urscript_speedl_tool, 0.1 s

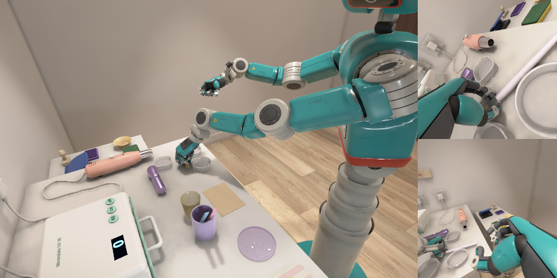R -24 301 774, -30 50 -81, -94 0 35, 13, tips 11 15 72, 11 47 73, 4 29 50, -7 26 44, -14 26 39. L -100 447 598, 0 100 9, 95 -3 30, 8, tips 10 -21 82, 16 -39 82, 4 -40 83, -7 -26 41, -14 -26 37. Camera 459, -3 52 85, 100 6 0

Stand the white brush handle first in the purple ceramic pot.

speedl(in_tool([0.000, 0.000, 0.000, 0.00, 0.00, 0.00]), a=5) # right
rq_move(204) # right
set_thumb([0.000, 0.000, 0.000]) # right
set_index([0.000, 0.000, 0.000]) # right
set_middle([0.000, 0.000, 0.000]) # right
set_ring([0.000, 0.000, 0.000]) # right
set_little([0.000, 0.000, 0.000]) # right
speedl(in_tool([-0.002, -0.002, -0.074, 0.00, 0.00, 0.00]), a=5) # left
rq_move(255) # left
set_thumb([0.000, 0.000, 0.000]) # left
set_index([0.000, 0.000, 0.000]) # left
set_middle([0.000, 0.000, 0.000]) # left
set_ring([0.001, 0.001, -0.017]) # left
set_little([-0.007, -0.010, -0.014]) # left
